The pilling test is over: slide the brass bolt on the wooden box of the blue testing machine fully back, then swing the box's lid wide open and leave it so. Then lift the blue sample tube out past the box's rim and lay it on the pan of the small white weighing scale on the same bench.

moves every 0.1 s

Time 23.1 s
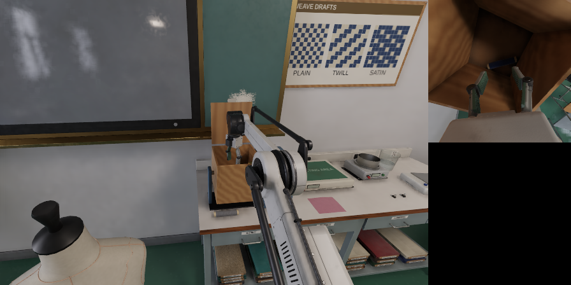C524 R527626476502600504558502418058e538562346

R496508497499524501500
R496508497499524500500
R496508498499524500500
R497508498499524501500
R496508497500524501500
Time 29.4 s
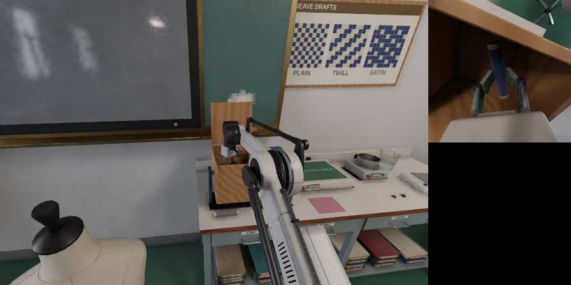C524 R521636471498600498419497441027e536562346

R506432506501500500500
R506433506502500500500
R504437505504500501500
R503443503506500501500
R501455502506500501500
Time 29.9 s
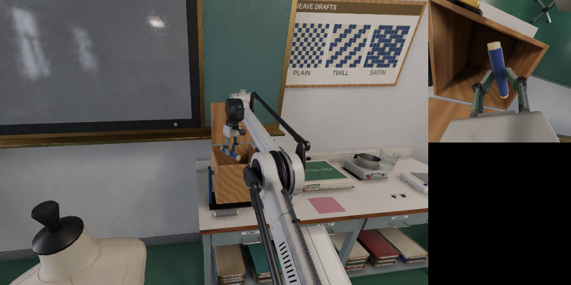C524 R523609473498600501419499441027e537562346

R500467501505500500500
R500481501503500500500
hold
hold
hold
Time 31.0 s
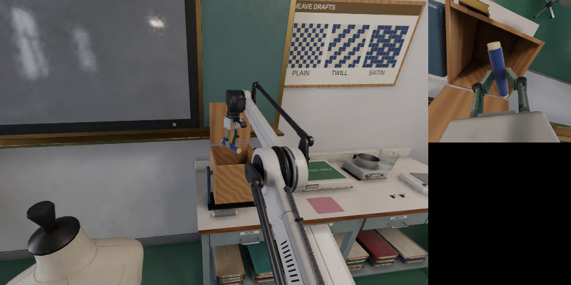C524 R523600474497600506419501441027e537559345

B500480500
B500476500
B500472500
R500500500 B500468501
B500464501
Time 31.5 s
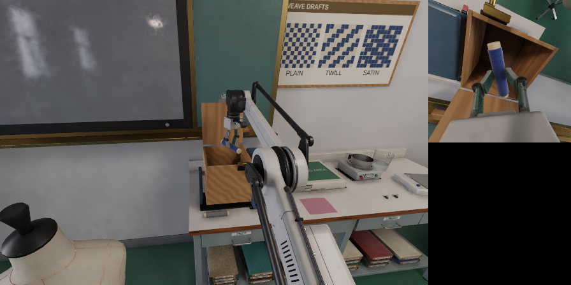C524 R523600474497600506419501441027e537559344

B500461500
B500457500
B500454500
B500450501
B500447501
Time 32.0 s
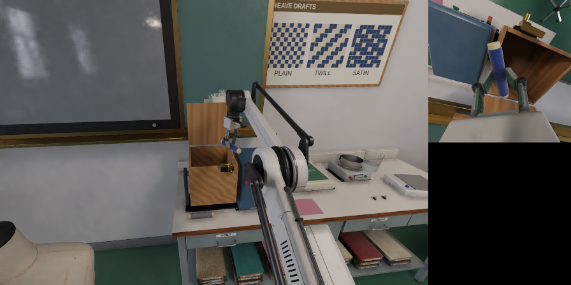C524 R523600474497600506419501441027e537559345

B500444501
B500441500
B500438500
B500436500
B500434501
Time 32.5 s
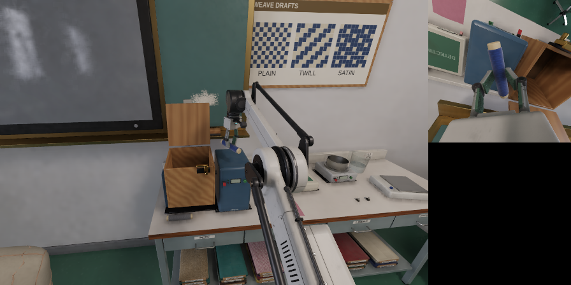C524 R523600474497600506419501441027e537559344

B500431501
B500429501
B500427500
B500425500
B500424501
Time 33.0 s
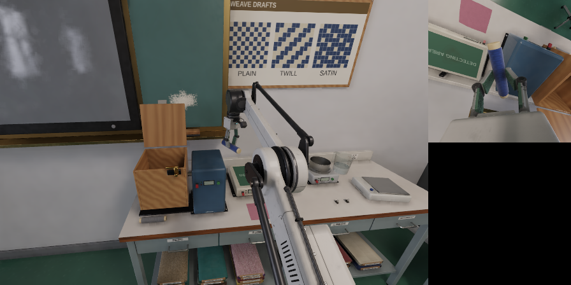C524 R523600474497600506419501441027e537559344

B500423501
B499422501
B499421500
B500420500
B500419500
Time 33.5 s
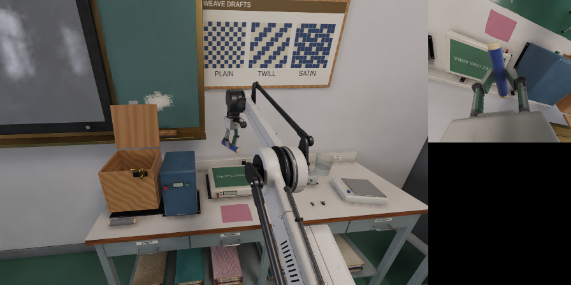C524 R523600474497600506419501441027e537559345

B500419501
B500420501
B499420501
B499420501
B500421501
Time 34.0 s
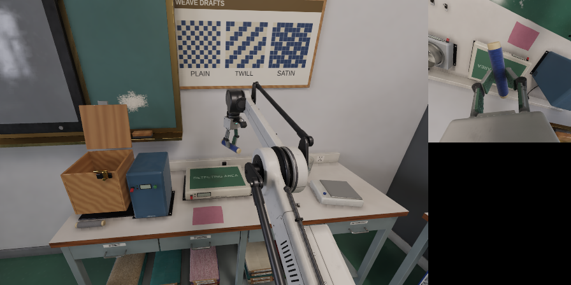C524 R523600474497600506419501441027e537559345

B499422500
B499423500
B500424501
B499425501
B499427501
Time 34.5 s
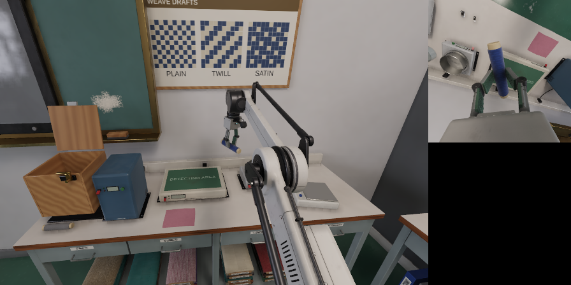C524 R523600474497600506419501441027e537559344

B500429500
B499432500
B499434500
B499436501
B499438501
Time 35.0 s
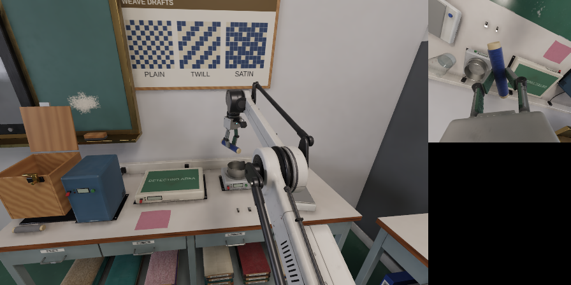C524 R523600474497600506419501441027e537559344

B500441501
B500444500
B499447500
B499451500
B499454501
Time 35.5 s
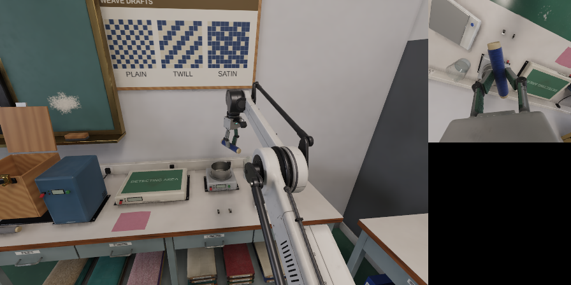C524 R523600474497600506419501441027e537559345

B499458501
B500461500
B500465500
B499468500
B499472500
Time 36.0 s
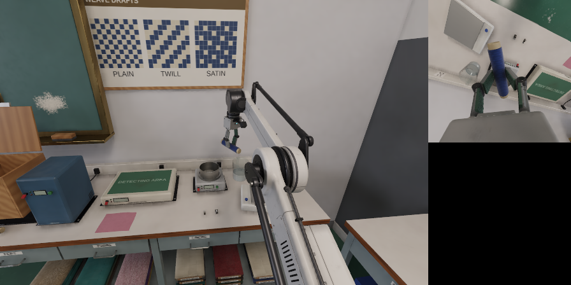C524 R523600474497600506419501441027e537559344

B500476500
B500480500
B500484501
B500489500
B500493500
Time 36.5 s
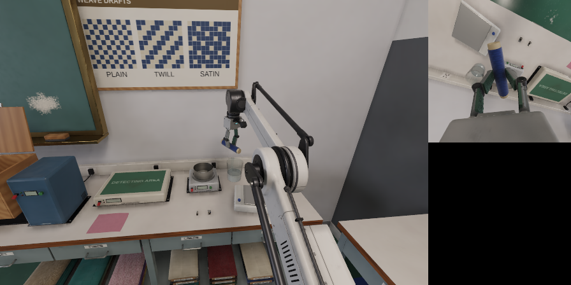C524 R523600474497600506419501441027e537559344

hold
hold
hold
hold
hold
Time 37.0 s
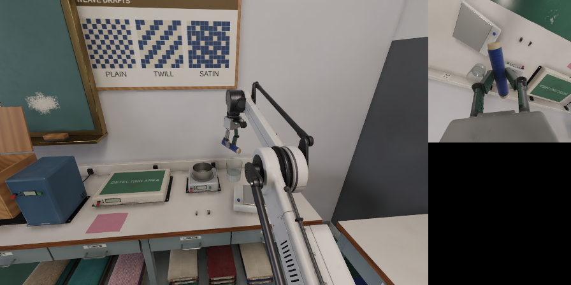C524 R523600474497600506419501441027e537559345

R504505500
R509511501
R518522501500499500500
R525531502499499499500
R532540503499499499500
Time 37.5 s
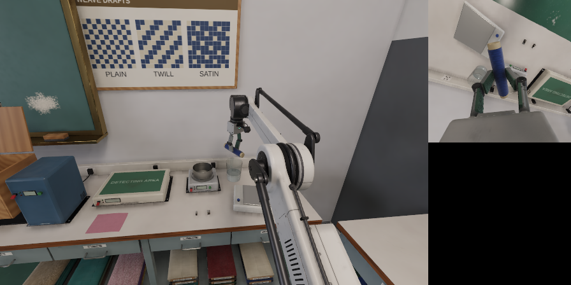C524 R529608474498600506420502441027e539556343

R537546504499499499500
R539549504499498499500
R541550503499498499500
R540551503499498499500
R540551504499498499500
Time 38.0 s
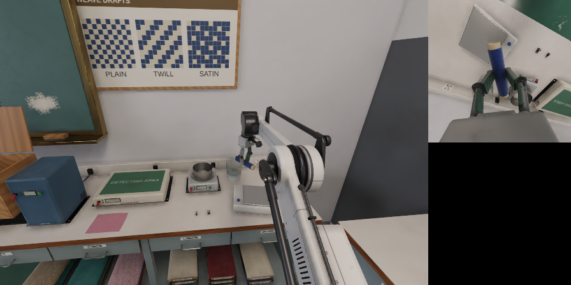C524 R545628476499600504421502439027e546558345

R539552503499499499500
R538552503499499498500
R536554503499499498500
R533555503499498499500
R529558503499498499500
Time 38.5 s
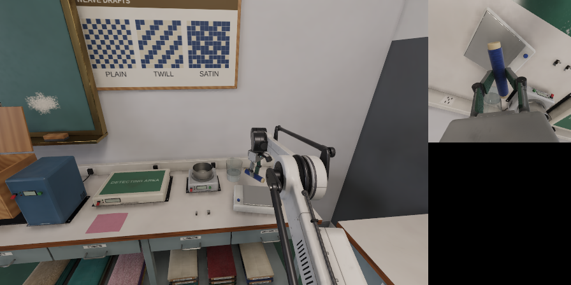C524 R560651477500600503422502437027e552567348

R524559502
R518556501499499499500
R513551501499499499500
R509540501
R505529501
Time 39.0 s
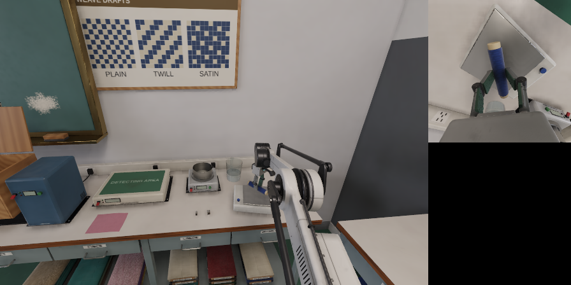C524 R567672477501600502423502436027e556579352

R503516500
hold
hold
R500500500
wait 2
R500501500
R500503500
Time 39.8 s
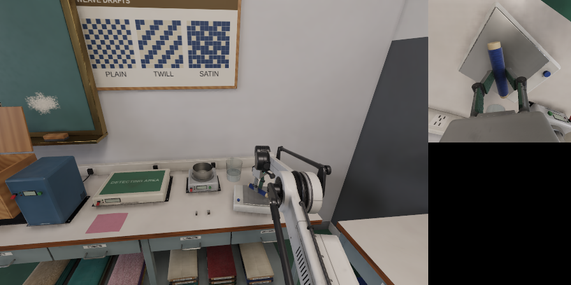C524 R567675477501600502423502436027e556582353

R500506500
R500507500
R500507500
R500505500
R499504500
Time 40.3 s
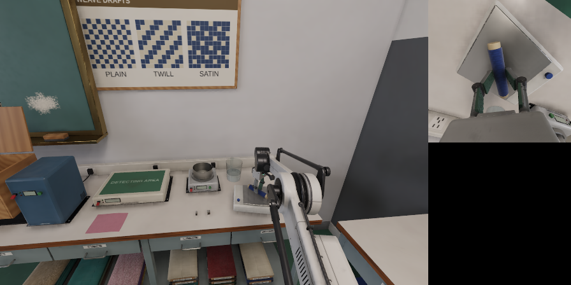C524 R567678477501600502424502436027e556583354

R499503500
R499503500
R500503500
R500500500
hold
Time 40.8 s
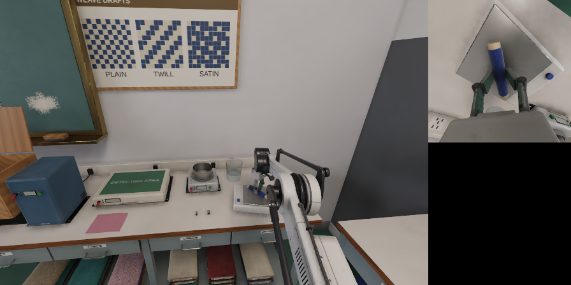C524 R567679477502600502424502436027e556584354

hold
hold
hold
hold
R500500500500500500535
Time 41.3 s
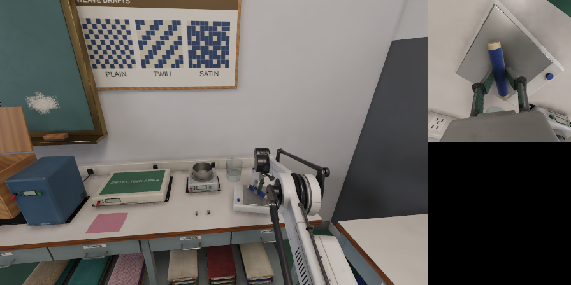C524 R567678477502600502424502436027e556584354

hold
hold
hold
hold
hold
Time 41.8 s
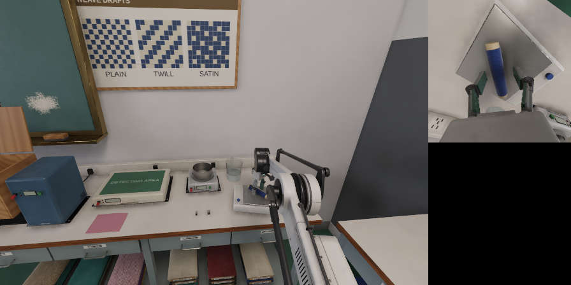C524 R567679477502600502424502436063e556584354

hold
R500495500
R500488500
R500476499
R500464498
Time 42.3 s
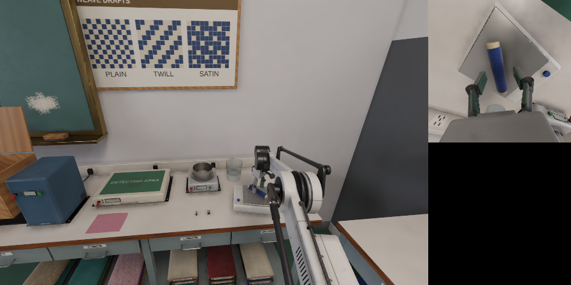C524 R567674477502600502424502436063e556582353

R501454492
R502449484
R503450476
R503454471
R502464473
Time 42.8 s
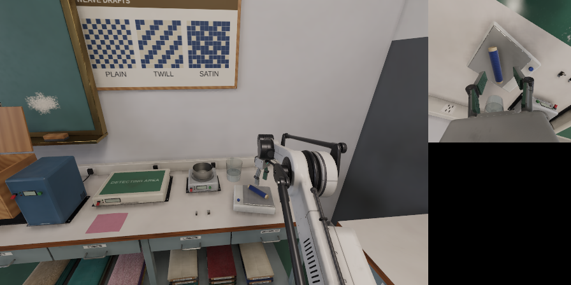C524 R568654469502600502424503436063e556563346

R502473478
R501484487
hold
hold
hold
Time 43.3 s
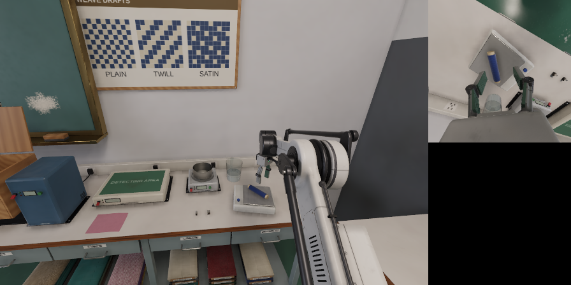C524 R568648465502600502424502436063e556553341

hold
hold
hold
hold
hold
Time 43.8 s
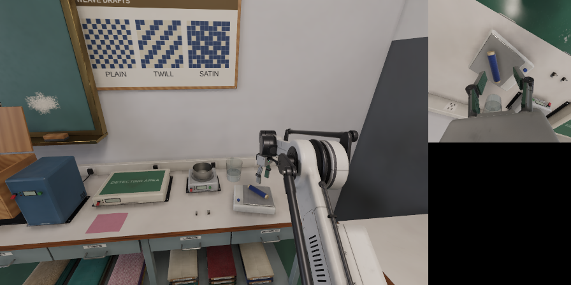C524 R568648465502600502424502436063e556553342

hold
hold
hold
hold
hold
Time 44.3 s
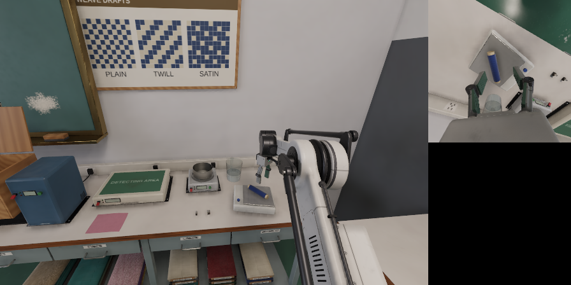C524 R568648465502600502424502436063e556553342

done
